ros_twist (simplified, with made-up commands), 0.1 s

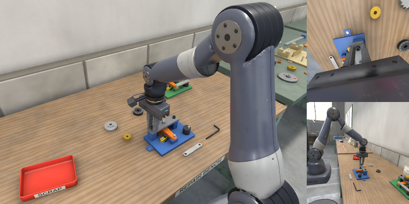R 485 -21 80, 0 0 -100, 99 13 0, 19. Base. Camera 14 365 641, 63 -51 -59, -60 -80 5

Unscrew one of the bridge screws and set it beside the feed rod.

twist: {linear: {x: 0.004, y: 0.003, z: 0.006}, angular: {x: 0.00, y: 0.00, z: -2.07}}
gripper: {position: 0.019}
cmd_vel: {linear: {x: 0.000, y: 0.000}, angular: {z: 0.00}}
